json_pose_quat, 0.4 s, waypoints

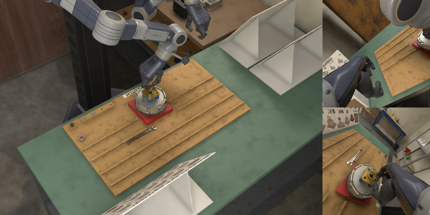R 421 -14 109, -1 -4 -100, -4 -100 4, 0, tips 18 35 105, 19 56 108, 7 45 63, -10 43 56, -22 42 51. L 362 259 202, 0 0 -100, -100 -1 0, 24, tips 16 -20 106, 16 -74 108, 6 -44 74, -10 -40 66, -22 -39 59. Base. Camera 1306 -699 1303, -49 42 -76, 61 79 3
{"right": {"position": [0.421, -0.014, 0.109], "rotation": [0.019, 1.000, -0.019, -0.004], "gripper": 0.000, "thumb": [0.018, 0.035, 0.105], "index": [0.019, 0.056, 0.108], "middle": [0.007, 0.045, 0.063], "ring": [-0.010, 0.043, 0.056], "little": [-0.022, 0.042, 0.051]}, "left": {"position": [0.362, 0.259, 0.202], "rotation": [0.000, -0.709, 0.705, -0.002], "gripper": 0.024, "thumb": [0.016, -0.020, 0.106], "index": [0.016, -0.074, 0.108], "middle": [0.006, -0.044, 0.074], "ring": [-0.010, -0.040, 0.066], "little": [-0.022, -0.039, 0.059]}, "base": [0.000, 0.000, 0.000]}

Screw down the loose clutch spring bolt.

{"right": {"position": [0.422, -0.014, 0.108], "rotation": [0.017, 0.999, -0.045, 0.000], "thumb": [0.018, 0.041, 0.102], "index": [0.021, 0.047, 0.103], "ring": [-0.010, 0.044, 0.055]}, "left": {"position": [0.363, 0.259, 0.202], "rotation": [0.001, -0.709, 0.705, -0.002], "ring": [-0.010, -0.041, 0.066], "little": [-0.021, -0.039, 0.060]}}
